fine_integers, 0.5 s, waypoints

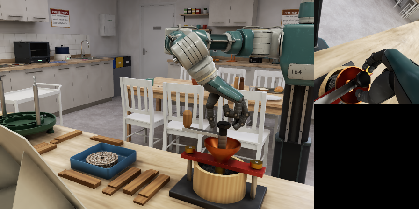R 515 -178 1129, -4 -2 -100, -45 89 0, 46, tips 16 16 124, 24 77 125, 6 77 125, -10 40 66, -22 39 59. Base. Camera 1236 -16 1357, -86 -44 -24, -46 89 1
51502,-17845,112873,7102,-30110,174,4614,1554,1616,12405,2417,7722,12512,603,7739,12536,-961,4024,6588,-2156,3947,5937,0,0,0

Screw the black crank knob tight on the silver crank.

51567,-18057,112935,23061,-20877,399,4628,1577,1575,12401,2415,7720,12510,600,7738,12532,-1033,4006,6546,-2142,3949,5932,1,-10,-7
